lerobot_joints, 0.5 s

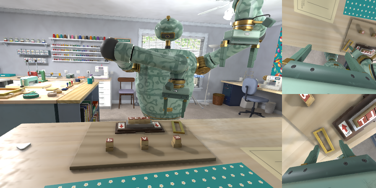R joints 108 22 -104 107 -110 94 -99, 407 -56 81, 0 -1 -100, -43 -90 1, 65. L joints 131 30 -101 86 164 -124 99, 464 159 303, -1 0 -100, 0 -100 0, 110. Torso joints 387. Base. Camera 994 -276 301, -97 12 -22, 11 99 3
{"right_j1.pos": 107.6, "right_j2.pos": 21.8, "right_j3.pos": -104.1, "right_j4.pos": 107.5, "right_j5.pos": -109.5, "right_j6.pos": 93.6, "right_j7.pos": -99.1, "right_grip.pos": 59, "left_j1.pos": 130.8, "left_j2.pos": 30.3, "left_j3.pos": -101.3, "left_j4.pos": 86.1, "left_j5.pos": 163.8, "left_j6.pos": -124.4, "left_j7.pos": 98.8, "left_grip.pos": 100, "t1.pos": 386.6, "forward.pos": 0.0, "left.pos": 0.0, "turn_left.pos": 0.0}

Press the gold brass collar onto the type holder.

{"right_j1.pos": 106.9, "right_j2.pos": 18.1, "right_j3.pos": -104.5, "right_j4.pos": 105.0, "right_j5.pos": -108.9, "right_j6.pos": 91.4, "right_j7.pos": -109.6, "right_grip.pos": 59, "left_j1.pos": 130.7, "left_j2.pos": 30.4, "left_j3.pos": -101.2, "left_j4.pos": 86.1, "left_j5.pos": 163.7, "left_j6.pos": -124.3, "left_j7.pos": 98.8, "left_grip.pos": 100, "t1.pos": 386.6, "forward.pos": -0.1, "left.pos": 0.0, "turn_left.pos": 0.0}
